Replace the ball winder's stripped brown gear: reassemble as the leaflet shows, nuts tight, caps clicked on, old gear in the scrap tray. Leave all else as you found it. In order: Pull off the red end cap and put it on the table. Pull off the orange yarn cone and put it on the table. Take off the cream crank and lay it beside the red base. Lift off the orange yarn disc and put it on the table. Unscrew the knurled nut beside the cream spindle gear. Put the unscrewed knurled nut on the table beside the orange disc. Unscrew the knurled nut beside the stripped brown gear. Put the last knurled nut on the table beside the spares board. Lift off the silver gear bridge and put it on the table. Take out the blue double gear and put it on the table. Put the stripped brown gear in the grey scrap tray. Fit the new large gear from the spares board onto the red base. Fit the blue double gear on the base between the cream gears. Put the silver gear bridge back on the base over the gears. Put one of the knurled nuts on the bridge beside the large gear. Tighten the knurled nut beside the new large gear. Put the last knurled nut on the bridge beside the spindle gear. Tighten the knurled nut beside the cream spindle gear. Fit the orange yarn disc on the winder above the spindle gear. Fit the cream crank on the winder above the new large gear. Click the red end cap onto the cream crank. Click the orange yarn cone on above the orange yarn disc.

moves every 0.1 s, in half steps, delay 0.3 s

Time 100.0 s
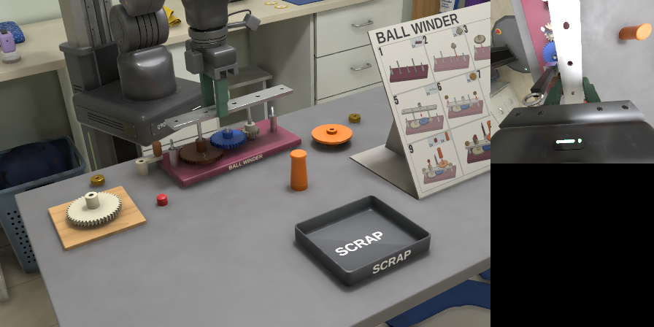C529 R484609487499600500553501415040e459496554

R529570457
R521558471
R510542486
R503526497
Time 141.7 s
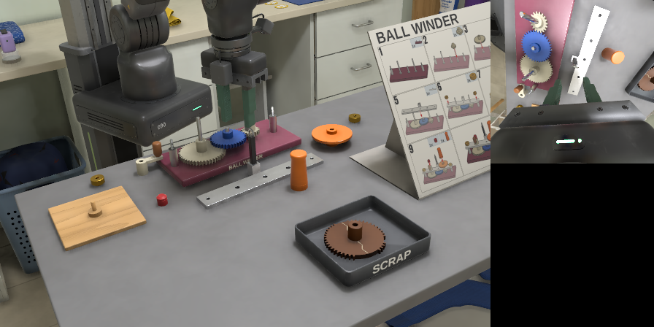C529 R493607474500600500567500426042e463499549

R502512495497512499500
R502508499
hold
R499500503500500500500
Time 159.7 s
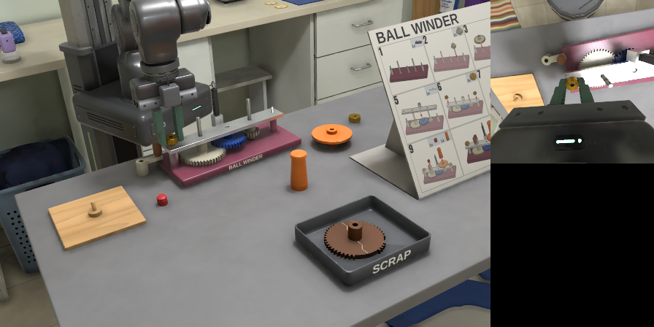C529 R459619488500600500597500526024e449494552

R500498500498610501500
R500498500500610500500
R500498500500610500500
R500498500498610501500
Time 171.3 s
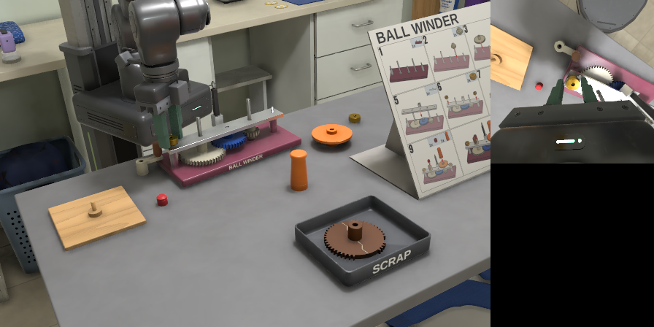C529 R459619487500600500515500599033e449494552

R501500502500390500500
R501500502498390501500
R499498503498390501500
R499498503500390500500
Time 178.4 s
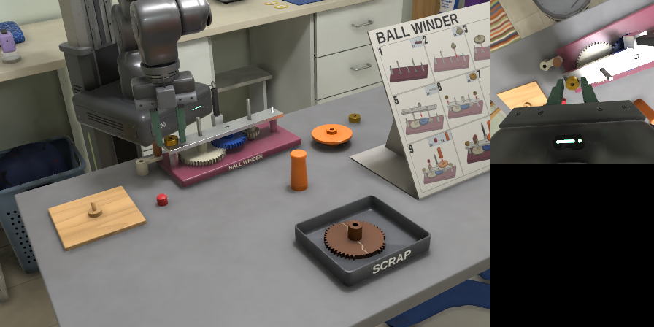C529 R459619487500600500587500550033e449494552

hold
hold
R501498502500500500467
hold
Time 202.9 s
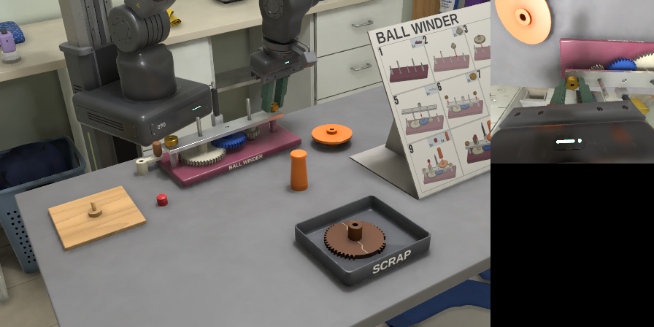C529 R509618519486598517423500436024e474498563

R499506498
R500506496
R498506494
hold
R496506491
R496504495500500500500
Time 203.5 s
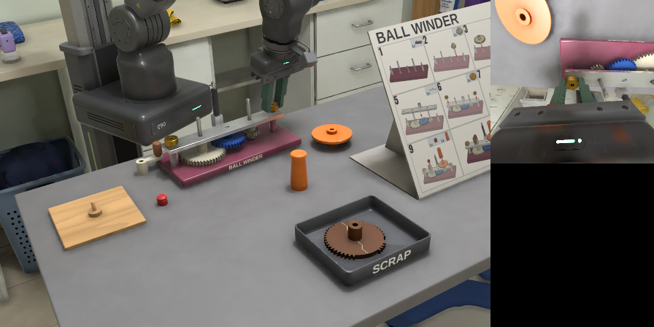C529 R509618519486598517423500436024e475498563

R496504500
hold
hold
R494502496
R492500495
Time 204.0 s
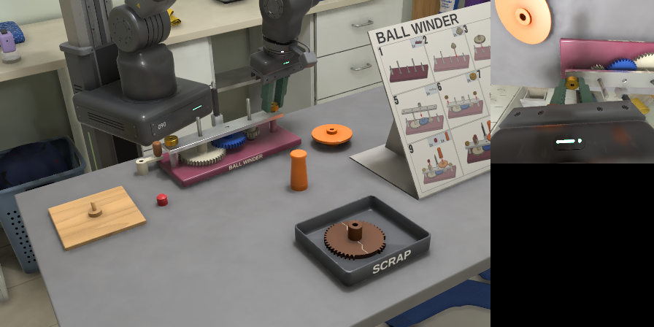C529 R509618519486598517423501436024e474498563

R491498493
R488500492
R489502493500500500500
R489504493
R490504495501502502500
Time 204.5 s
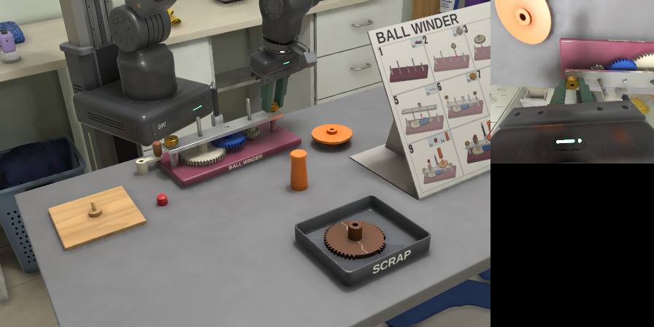C529 R509618519486598517423501436024e474498563

R493506498
R496504501
R498504505
R500504506
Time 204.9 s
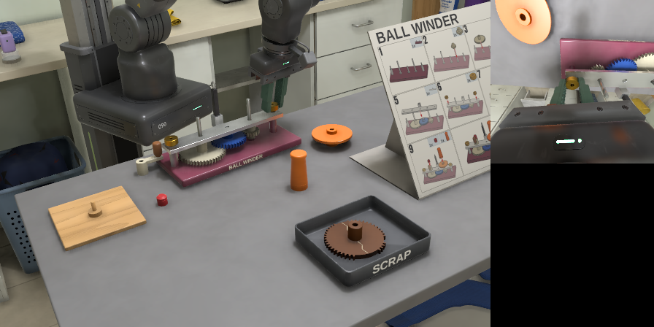C529 R509618519487597518423501437024e474498563

R501504508
hold
hold
R498504505
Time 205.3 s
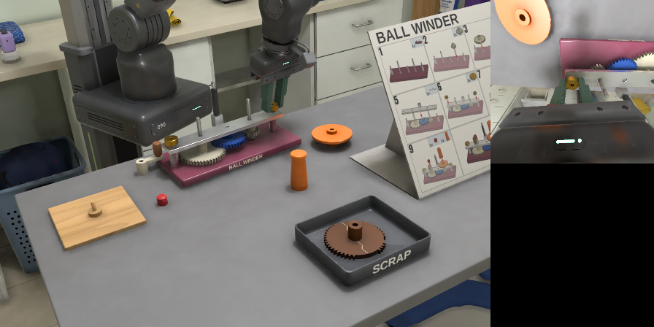C529 R509618519486597518423501437024e474498563

hold
R499504509
R497504510
hold
R496502512
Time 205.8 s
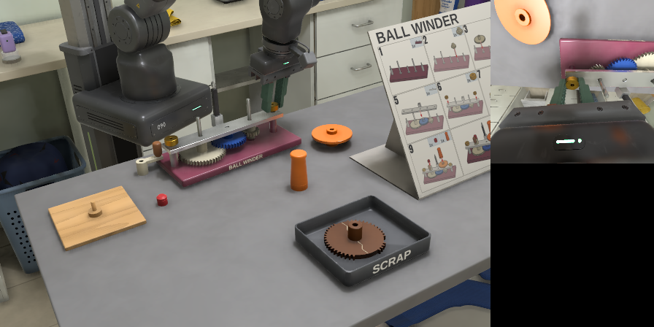C529 R509618519486597518423500437024e474498563

R495502515
hold
R495504510
R497506503502498499500
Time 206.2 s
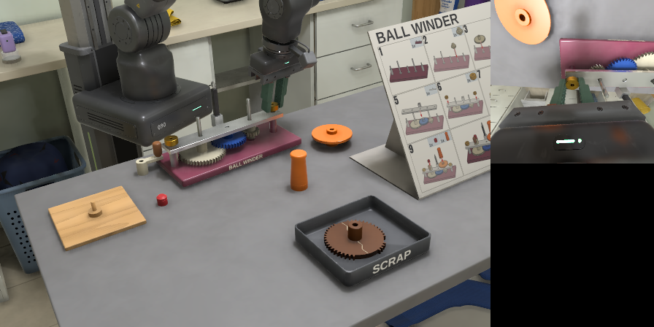C529 R509618519486598517423500437024e474498563

R498504501
R499502498
R499500496
R499502496500502500500
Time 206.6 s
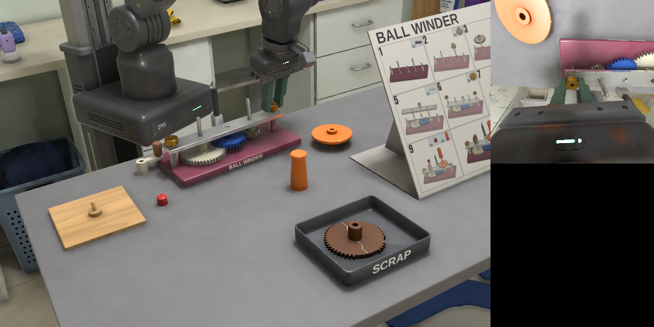C529 R508618520486598517423500436024e474498563

R499504498
R498504501
hold
R500504500
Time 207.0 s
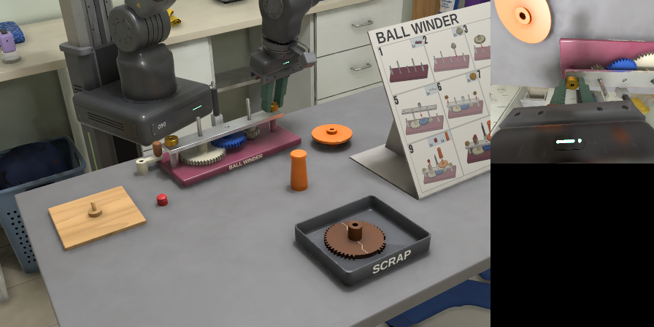C529 R508618520486597517423501437024e474498563

hold
R500504504
R501504504
R504506505
R505504507
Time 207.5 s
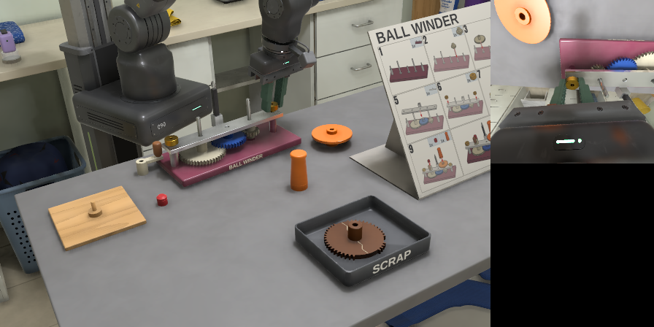C529 R508618520486598517423500437024e474498563

R507504508
R510506509
hold
R507504508
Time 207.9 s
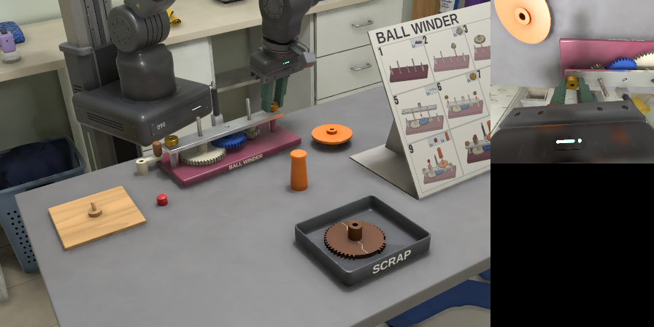C529 R508618520486598517423500437024e474498563

R504504505
R499504503
R496504501
R494504500
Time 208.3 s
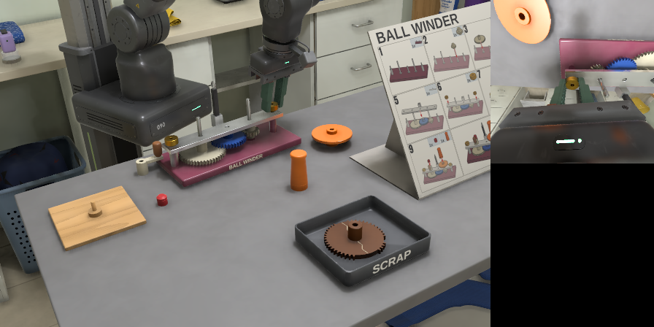C529 R508618520486598517423500437024e475498563

R492504501
hold
hold
R494504500
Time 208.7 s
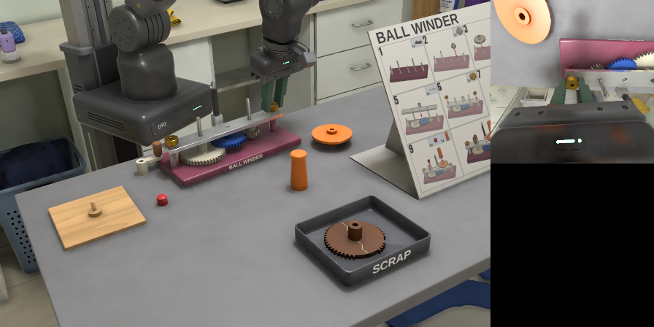C529 R508618520486598517423500437024e474498563

R494504502
R496506500
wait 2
R499506496
hold
R500506494
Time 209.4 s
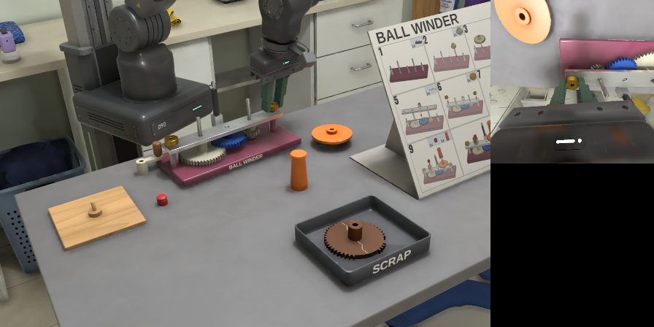C529 R508618520486598517423500437024e474498563

R501506491
R502508489
R503504490
R502502495497502499500
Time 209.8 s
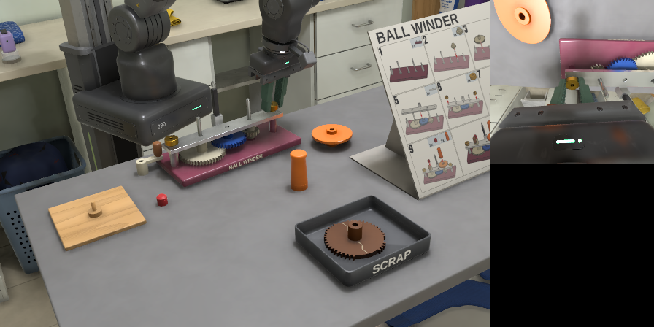C529 R508618520486597518423500437024e475498563

R502498499
R501498502
R498500505
R498502505
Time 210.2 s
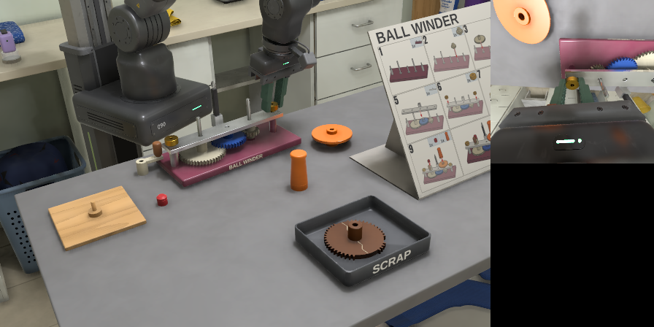C529 R508618520486597518422500437024e474498563

R498504505500498500500
R498506505
hold
hold
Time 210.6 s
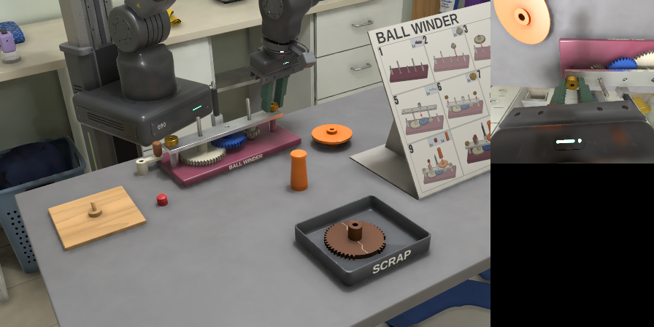C529 R508618520486597517422500437024e474498563

R497504503
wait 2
R496506501
hold
R496506500
R495504498
R492506496
R492506495
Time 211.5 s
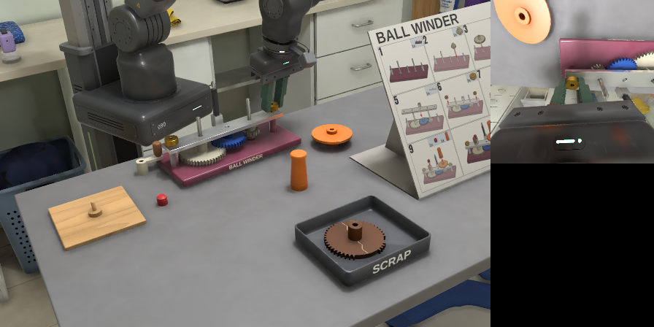C529 R508618520486597518423500437024e474498563

R490504491
R488504492
R489504493
R493504498498502501500
R494504502
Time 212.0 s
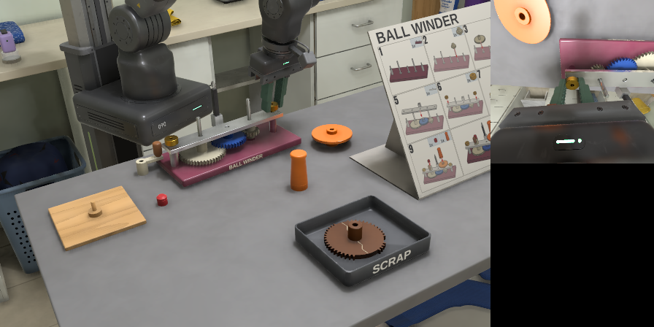C529 R508618520486597518423501437024e474498563

R498504505
R498504507
R500504506
R500504506
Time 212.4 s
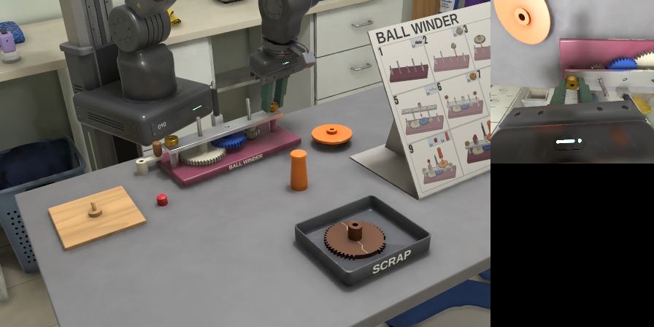C529 R508618520487597518422501437024e474498563

hold
hold
R500506504
R498506505
R496504508
